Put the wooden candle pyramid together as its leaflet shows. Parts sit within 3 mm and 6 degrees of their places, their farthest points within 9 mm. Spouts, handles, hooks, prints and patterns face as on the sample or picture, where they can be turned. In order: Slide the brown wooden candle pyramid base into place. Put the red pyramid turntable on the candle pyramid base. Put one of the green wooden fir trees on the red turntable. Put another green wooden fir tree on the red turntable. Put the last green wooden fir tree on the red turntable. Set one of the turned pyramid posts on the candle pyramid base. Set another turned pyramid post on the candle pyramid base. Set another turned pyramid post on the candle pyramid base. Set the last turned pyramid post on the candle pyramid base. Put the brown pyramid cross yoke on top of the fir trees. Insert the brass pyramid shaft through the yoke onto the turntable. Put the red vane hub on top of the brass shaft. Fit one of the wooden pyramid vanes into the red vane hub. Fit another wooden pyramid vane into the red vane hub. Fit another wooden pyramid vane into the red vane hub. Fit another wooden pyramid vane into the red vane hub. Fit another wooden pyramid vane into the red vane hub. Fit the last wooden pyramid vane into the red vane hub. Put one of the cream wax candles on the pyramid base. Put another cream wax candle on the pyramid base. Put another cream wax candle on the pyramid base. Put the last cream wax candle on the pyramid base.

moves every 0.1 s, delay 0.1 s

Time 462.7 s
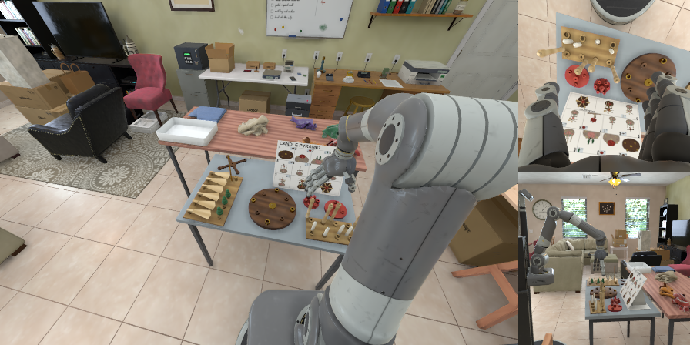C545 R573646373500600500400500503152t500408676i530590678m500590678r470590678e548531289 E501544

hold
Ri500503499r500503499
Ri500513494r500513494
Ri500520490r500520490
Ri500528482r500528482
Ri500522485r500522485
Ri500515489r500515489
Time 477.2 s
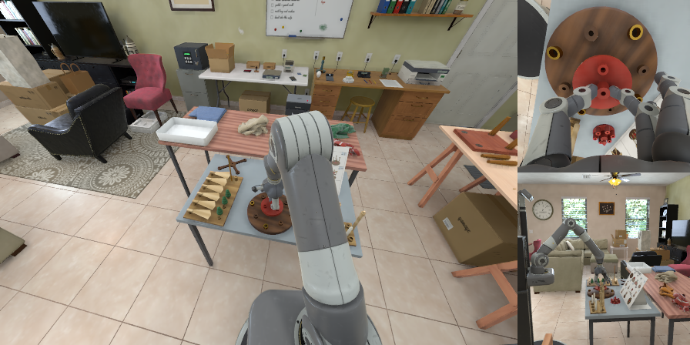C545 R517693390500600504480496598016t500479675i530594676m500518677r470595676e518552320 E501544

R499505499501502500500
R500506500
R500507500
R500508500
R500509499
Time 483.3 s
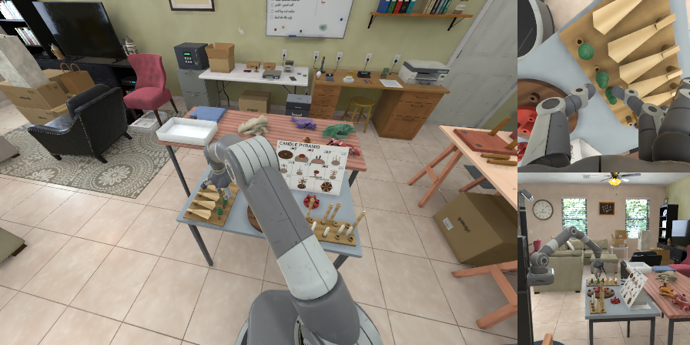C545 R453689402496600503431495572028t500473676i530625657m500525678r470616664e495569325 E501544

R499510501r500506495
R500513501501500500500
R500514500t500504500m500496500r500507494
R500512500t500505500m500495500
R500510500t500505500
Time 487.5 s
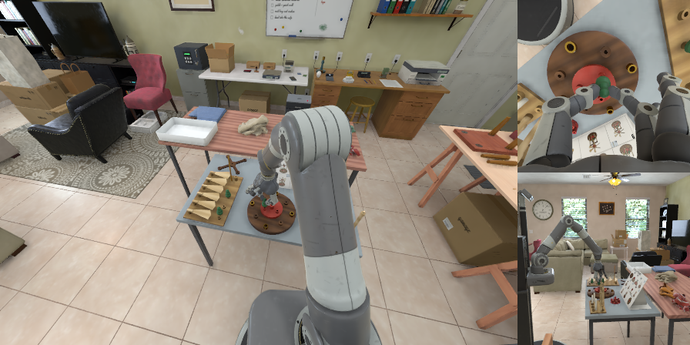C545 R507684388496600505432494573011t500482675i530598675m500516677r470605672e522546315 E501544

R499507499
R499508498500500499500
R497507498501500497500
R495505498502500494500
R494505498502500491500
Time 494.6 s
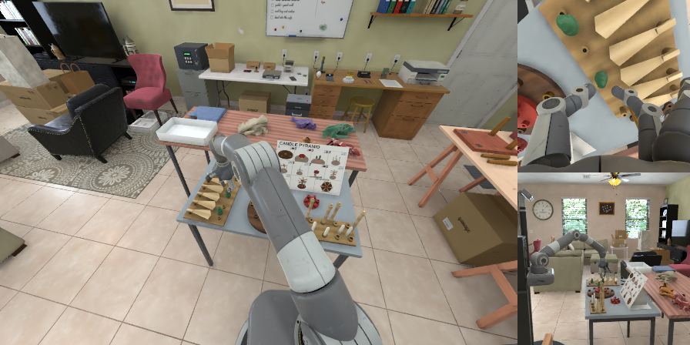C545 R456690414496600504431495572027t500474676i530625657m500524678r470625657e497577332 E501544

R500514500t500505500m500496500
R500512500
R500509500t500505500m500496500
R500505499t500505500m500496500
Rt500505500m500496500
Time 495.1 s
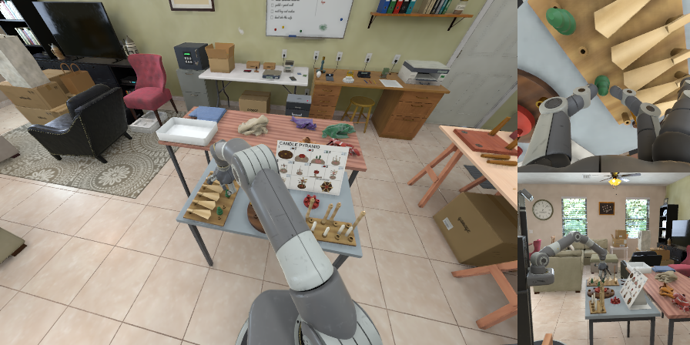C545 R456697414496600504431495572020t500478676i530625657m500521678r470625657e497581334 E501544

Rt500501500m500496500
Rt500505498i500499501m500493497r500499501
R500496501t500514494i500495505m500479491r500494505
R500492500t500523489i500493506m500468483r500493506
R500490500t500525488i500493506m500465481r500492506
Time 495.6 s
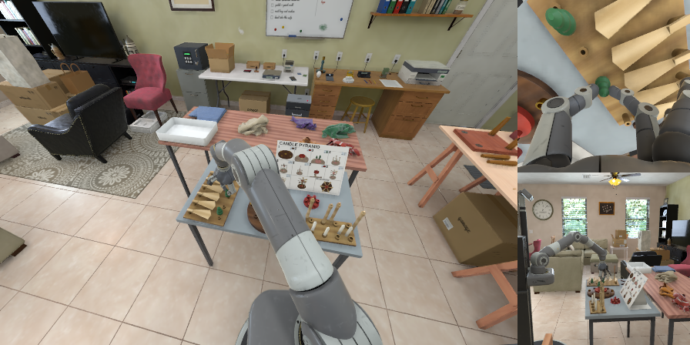C545 R456697414496600504431495572014t500480676i530624658m500517677r470623658e497580333 E501544

R500491500t500525488i500492506r500492506
Ri500492506r500492506
Ri500492506r500492505
Ri500492505r500492505
Ri500492505r500492505
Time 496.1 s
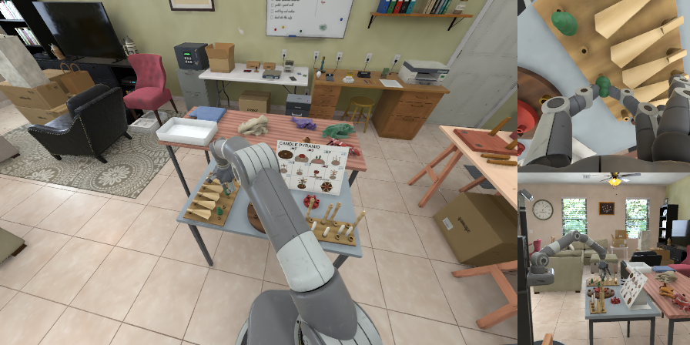C545 R456693414496600504431495572011t500482675i530611668m500516677r470610668e497579333 E501544

R501498500i500493504r500492505
R504490499i500493504r500492505
R510482498i500494503r500491504
R525477494
R539477491i500496502r500495502e519468487
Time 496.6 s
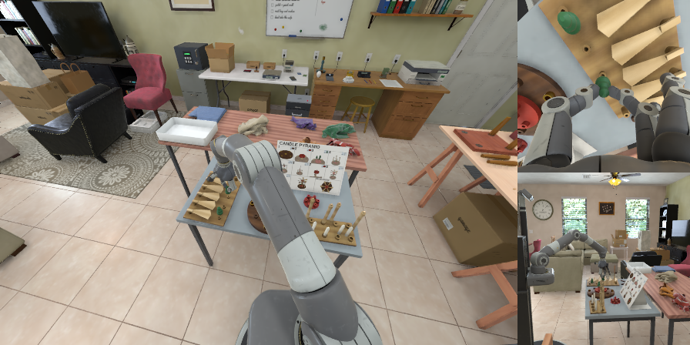C545 R459688413496600504431495572011t500482675i530600674m500516677r470597675e501572330 E501544

R548479490i500496502
R550484489
R551488489499499500500
R552490489
R552491489
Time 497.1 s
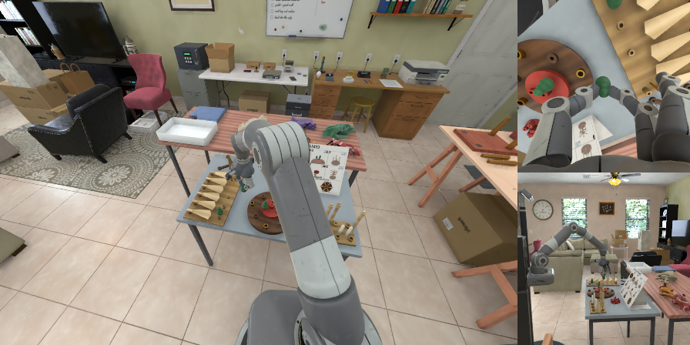C545 R486679407496600504430494572011t500482675i530596676m500516677r470594676e515556324 E501544

R552494488499500501500
R552497488
R550502489
R541510491
R529516494
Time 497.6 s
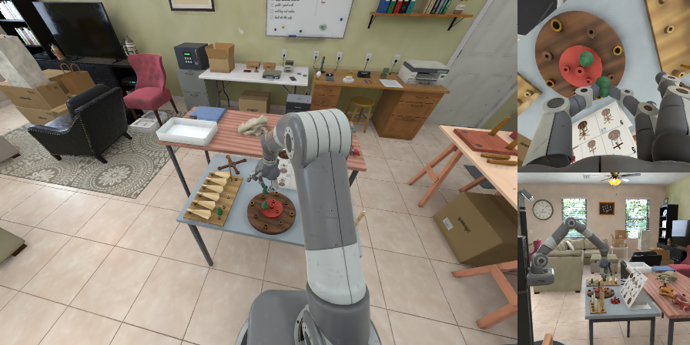C545 R514677401494600504430493572011t500482675i530596676m500516677r470594676e528549320 E501544

R515518497
R505515499
R500509499
hold
R500500500
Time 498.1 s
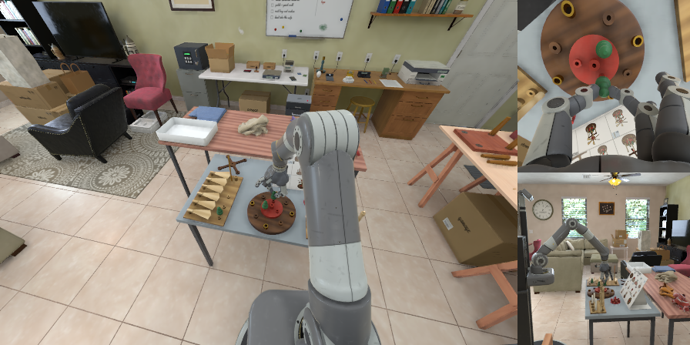C545 R519685399494600503430494572011t500482675i530596676m500516677r470594676e530551322 E501544

hold
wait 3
R500503500
R500507501
R501508503498500501500
R501507504495499502500
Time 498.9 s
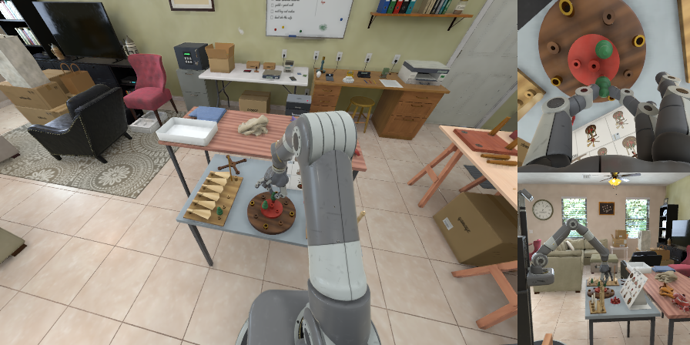C545 R520687400494600502430494572011t500482675i530596676m500516677r470594676e530553324 E501544

R502506506493499502500
R502506506492500502500
R501509503494501502500
R500513500497500501500
R499513498
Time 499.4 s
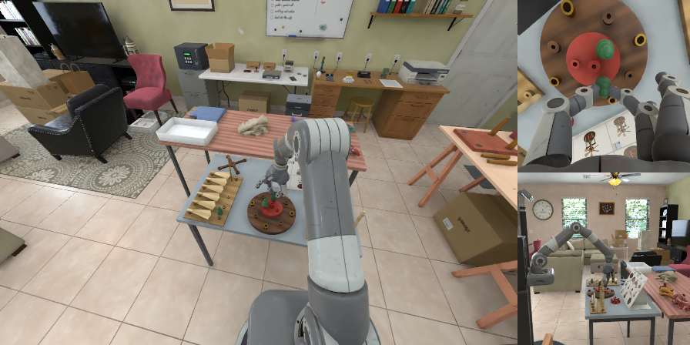C545 R520689403491599492430500572011t500482675i530596676m500516677r470594676e532560331 E501544

R499514498
R499510498
R499505497501500500500
R498503495504500499500
R498501493507500498500
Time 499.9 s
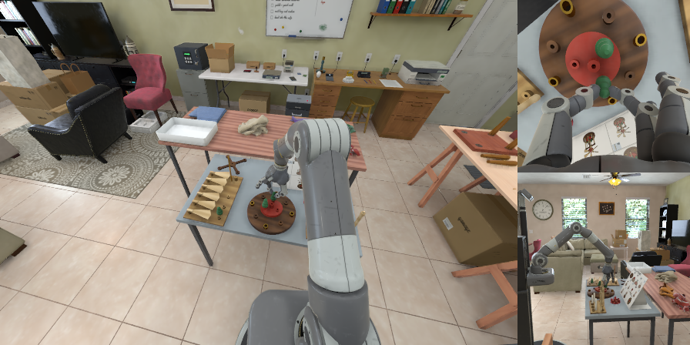C545 R520689402491599494430498571011t500483674i530596676m500517676r470594676e532558329 E501544

R498501493507500498500
R498500494506500498500
R499500496
hold
hold
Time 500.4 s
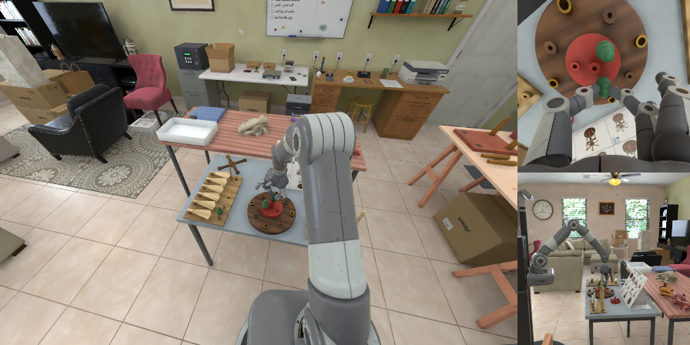C545 R519689400494600503430494571011t500482675i530596676m500517676r470594676e531554325 E501544

R501502502497500500500
R501503505493500501500
R502506506492500501500e498516514
R502508504494500501500
R500511501496500500500
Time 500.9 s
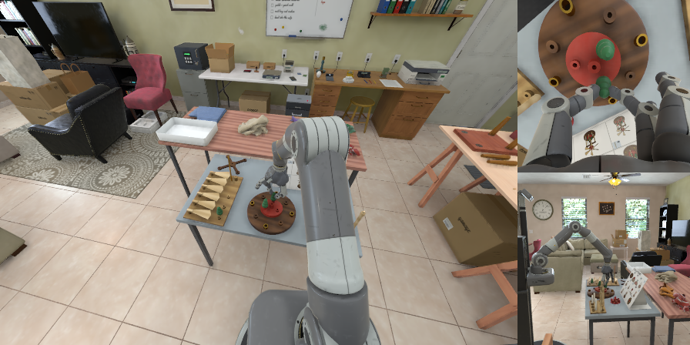C545 R520689402493600495430499571011t500482675i530596676m500517676r470594676e530558329 E501544

R500515499
R500515498
hold
R499508498
R499504498501500500500
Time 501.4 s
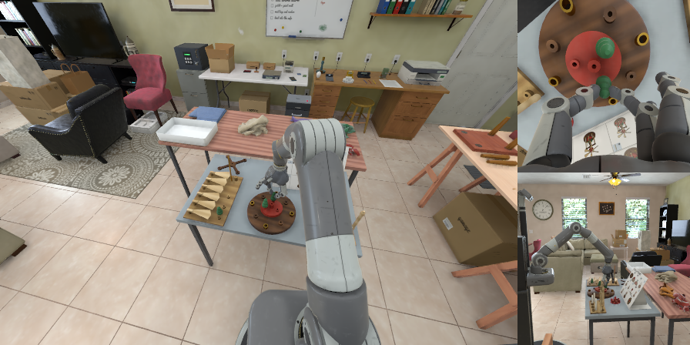C545 R520690402493599492430500571011t500483674i530596676m500517676r470594676e530560331 E501544

R499501496504500499500
R498499494506500498500
R498499493507500498500
R498499494507500498500
hold
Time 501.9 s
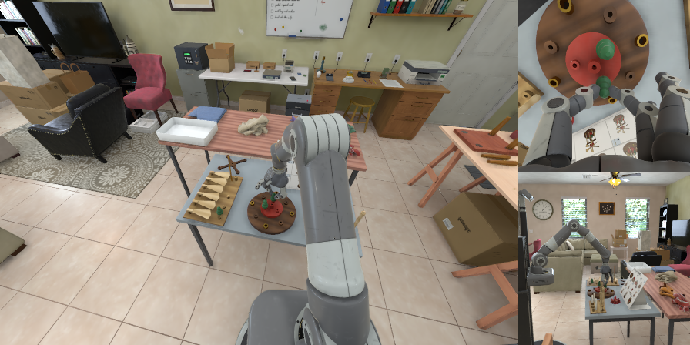C545 R520689400495600503430495571011t500482675i530596676m500517676r470594676e529554325 E501544

R500500499
hold
hold
R500501503497500500500
R501503506493500501500
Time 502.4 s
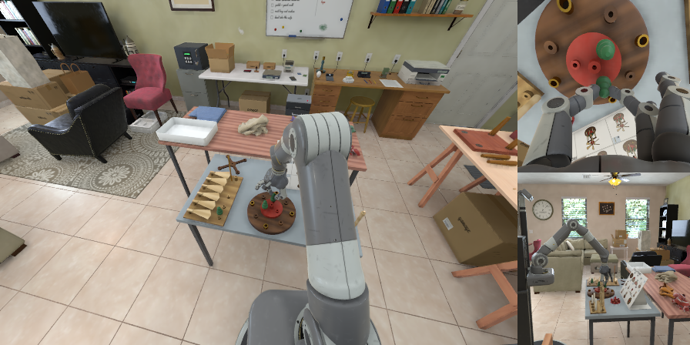C545 R520689400496600502430495571011t500482675i530596676m500517676r470594676e528554326 E501544

R502504506492500501500
R502506504494500501500
R500509501496500501500
R500513500498500500500
R500517499
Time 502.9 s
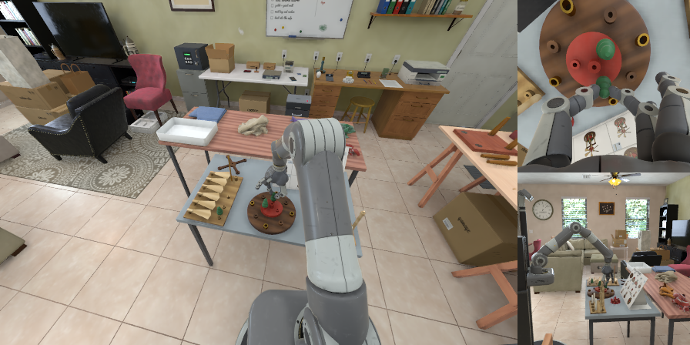C545 R520690402494600493430501571011t500483674i530596676m500517676r470594676e529559331 E501544

R499519497
R499514497
R499510498
R500505499500500500500
R500501499501500499500
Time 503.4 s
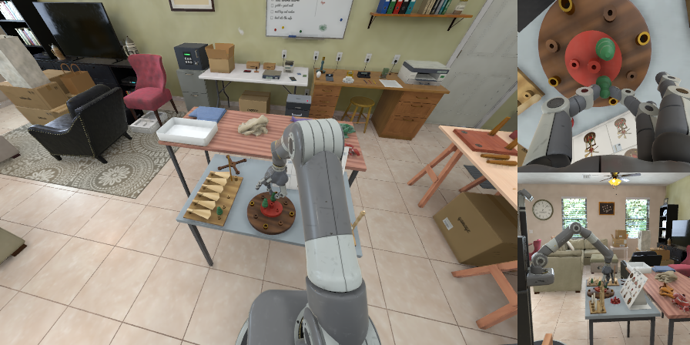C545 R520691402494600493430501571011t500483674i530596676m500517676r470594676e530560331 E501544

R500499497504500498500
R499497495507500498500
R498497494508500498500
R499497495507500499500
R499498497504500499500
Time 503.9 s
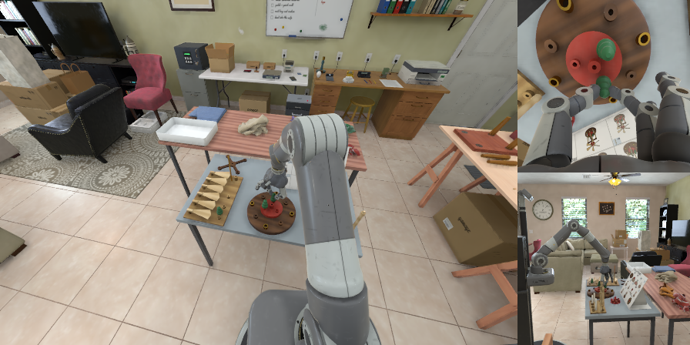C545 R520689400497600503430495571011t500483674i530596676m500517676r470594676e528554325 E501544

hold
hold
R501500501
hold
hold
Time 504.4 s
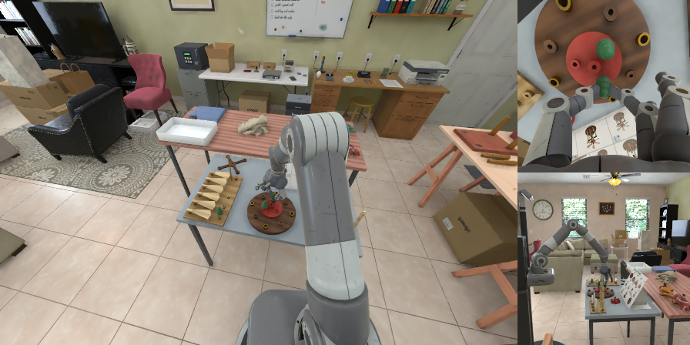C545 R519689400498600504430495571011t500483674i530596676m500517676r470594676e527553324 E501544

hold
R501500501
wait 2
R500500500
hold
Rt500512495m500481493
Rt500499500m500499500
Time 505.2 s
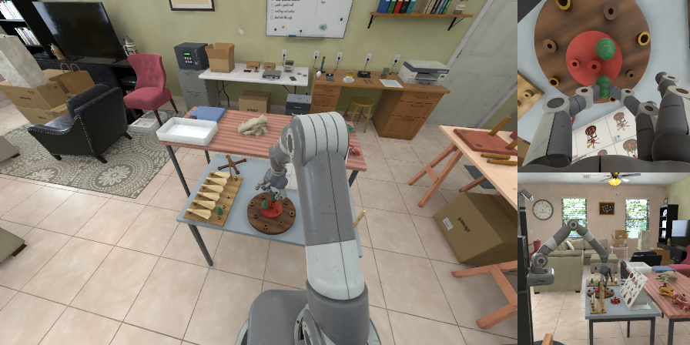C545 R520689400498600504430495571011t500483674i530596676m500517676r470594676e527553324 E501544

Rt500498500m500501500
Rm500501500
hold
hold
R500496500m500500499
R500489500
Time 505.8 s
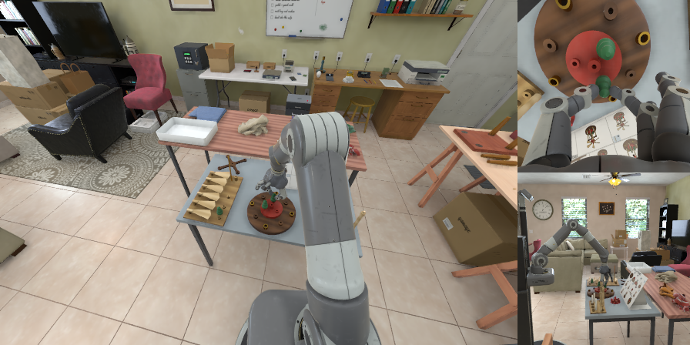C545 R520689400498600504430495571016t500480675i530596676m500519677r470594676e527553324 E501544

R500482500t500497499m500502499
R499478499m500503500
R491477498t500495501i500511494r500511494
R477477495t500496501i500517490m500502501r500520489
R462481493i500517490m500502501r500520489
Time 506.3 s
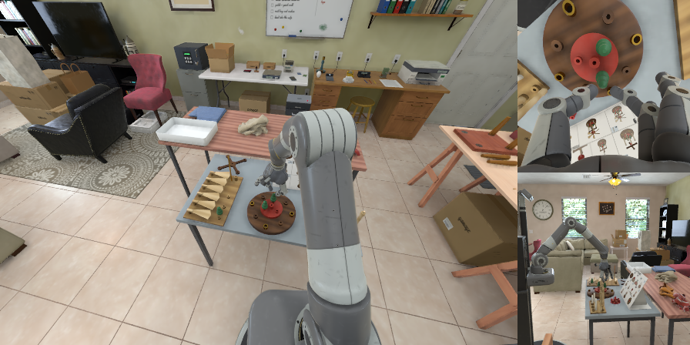C545 R518680399498600505430495571021t500477674i530598675m500522676r470596675e527549319 E501544

R453488491t500497501i500516489m500502501r500515490
R449494489t500498501i500513490r500512491
R448498489m500501501r500509493
R448501490500500501500i500506495r500507495
R448503490
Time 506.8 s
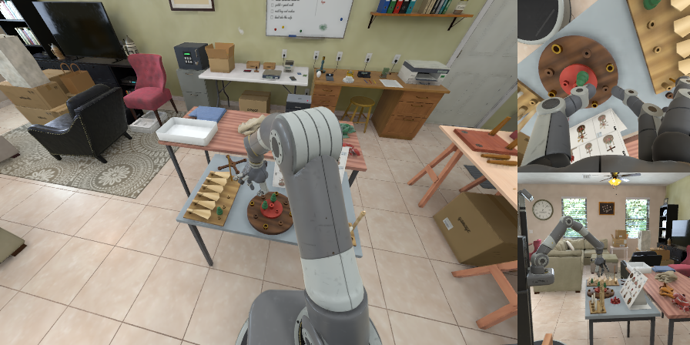C545 R493674394498600505430495571027t500474676i530621660m500524678r470622660e517547314 E501544

R448504489r500501499
R448505489500501501500
R449509489
R450512490r500502498e472514500
R456517491e473516502
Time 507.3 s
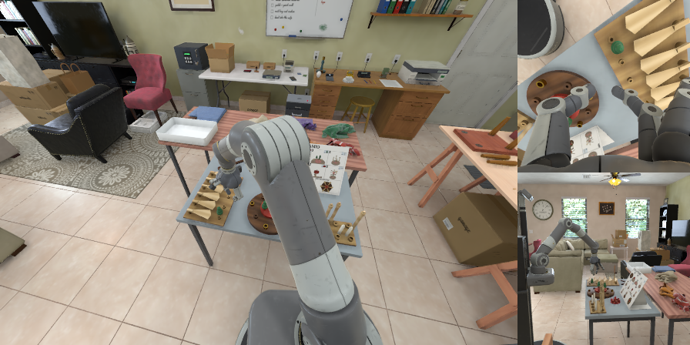C545 R461677388497600504431495572028t500473676i530625657m500524678r470623658e501553314 E501544

R466523493e478517505
R480524496500500501500
R492520499
R499513500
hold
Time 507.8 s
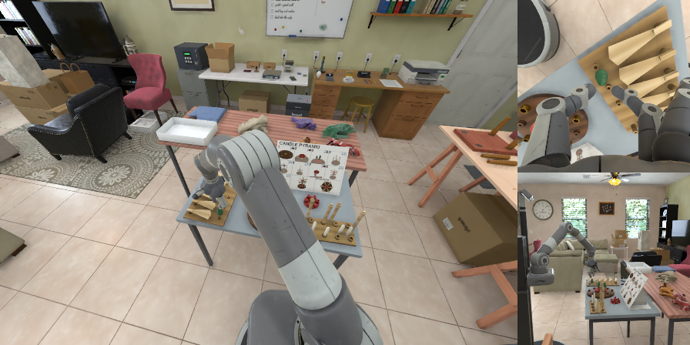C545 R448688386497600504431495572028t500473676i530625657m500524678r470623659e494560316 E501544

hold
hold
hold
hold
R500505499
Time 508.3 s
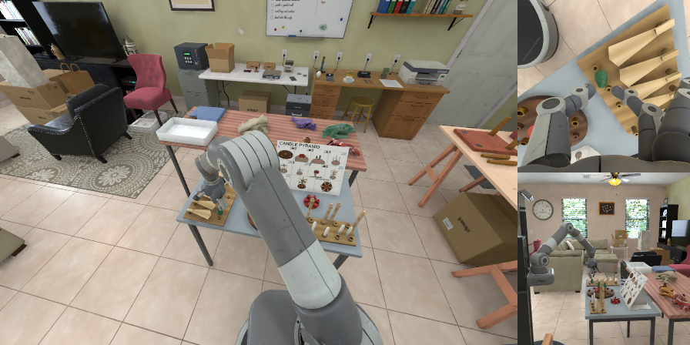C545 R448689386496600504431494572028t500473676i530625657m500524678r470623659e494561317 E501544

R500511499
R500514499
R500514500t500504500m500496500r500502498
R501512500t500505500m500495500
R500509500t500505500m500495500
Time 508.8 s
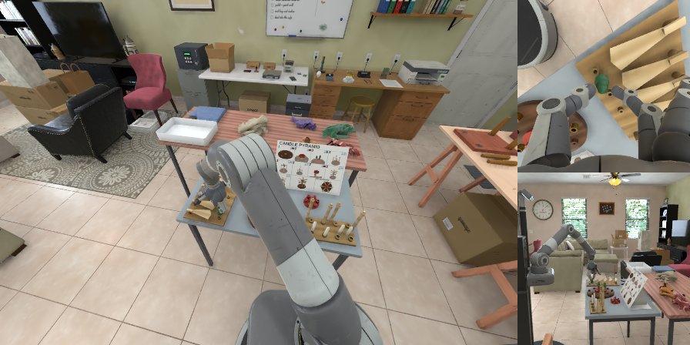C545 R448696385496600504431495572023t500476676i530625657m500522678r470622659e492564319 E501544

Rt500505500m500495500
R500501500t500505500m500495500
Rt500505500m500495500
Rt500504498m500493497r500502498
R500496500t500513494i500497503m500478490r500499500
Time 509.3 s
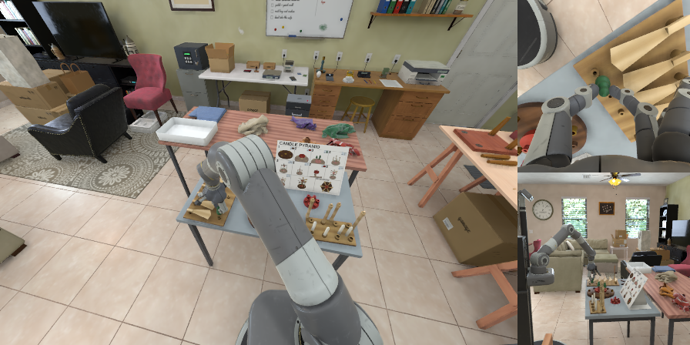C545 R448697386496600504431494572015t500480676i530625657m500518679r470622660e492564319 E501544

R500492499t500522489i500493506m500466481r500496504
R501490499t500524488i500491508m500464480r500493505
R501492500t500524489i500492506m500464480r500493505
R500495501i500492506r500492506
Ri500493505r500492505
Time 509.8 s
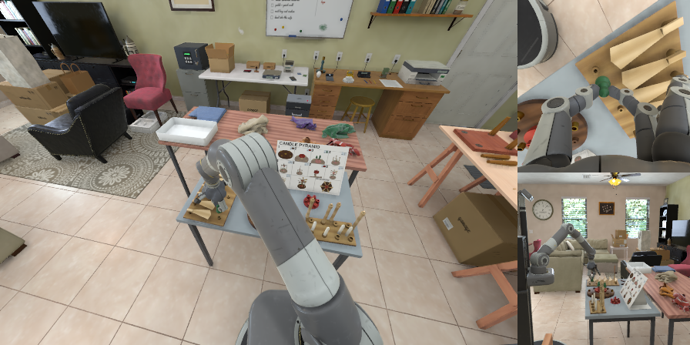C545 R448693385496600504431494572011t500482675i530611668m500516677r470612667e493562318 E501544

Rr500492505
Rr500496502
Ri500501499r500495503
Rr500495503
R500500499
hold
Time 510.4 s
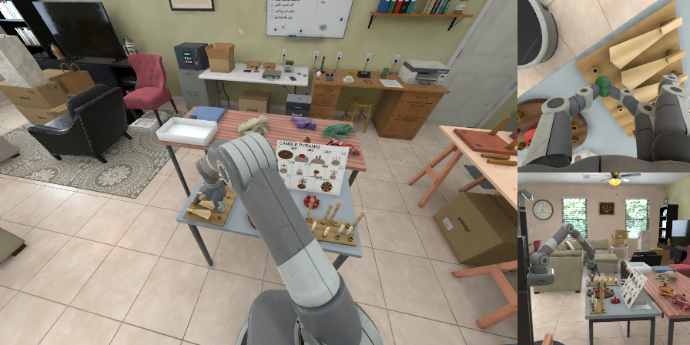C545 R448693385496600504431494572011t500482675i530604673m500516677r470602674e493562318 E501544

hold
hold
R503491500
R508482500
R521475499
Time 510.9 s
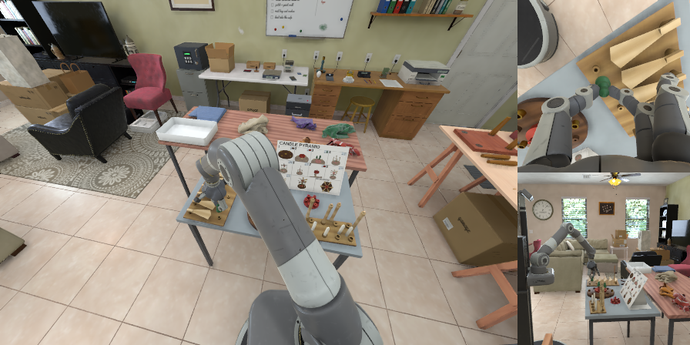C545 R450689385496600504431494572011t500482675i530603674m500516677r470600674e495560317 E501544

R533472499
R541473499
R546477500
R548481500
R548483499500499500500
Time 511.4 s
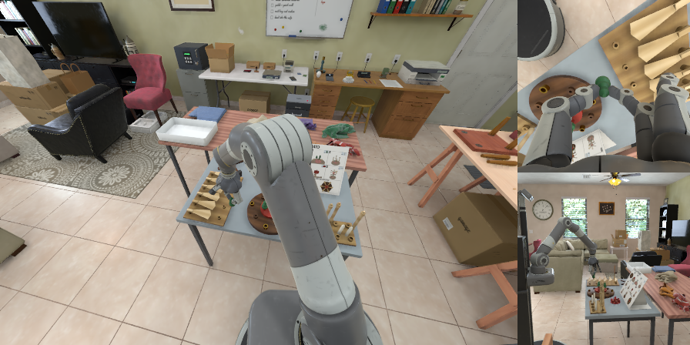C545 R469677385496600505431494572011t500482675i530603674m500516677r470600674e506549312 E501544

R548484499
R549485499
R550487499
R550489499
R550494499500500500500
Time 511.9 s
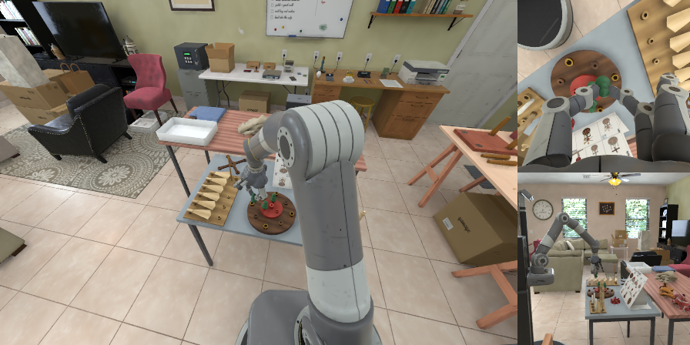C545 R500668384495600505430493571011t500482675i530603674m500516677r470600674e523539305 E501544

R550500499
R547511499
R540521500
R526529500e504509516
R514532500e500511518
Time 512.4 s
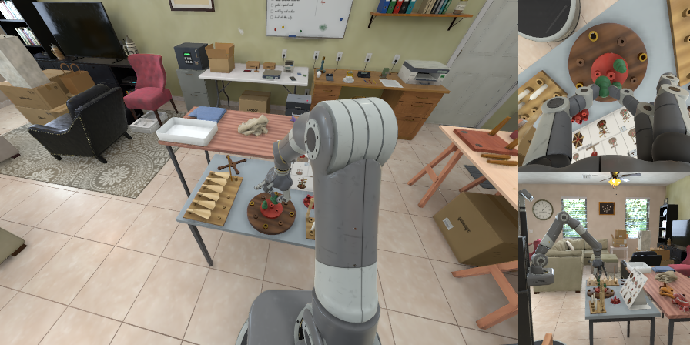C545 R522676383495600505430493571011t500482675i530603674m500516677r470600674e531540308 E501544

R505526500e499510515
R501517500501500500500e499506509
R500508500
hold
hold
